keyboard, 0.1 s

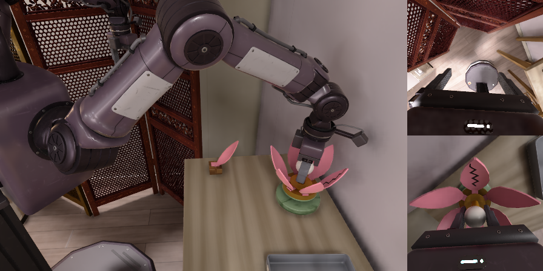R 244 477 516, -7 100 3, -44 0 -90, 41. L -289 341 952, 0 100 0, 80 0 -60, 110. Base. Camera 577, -2 57 82, 100 3 0

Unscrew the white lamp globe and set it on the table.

R> z15
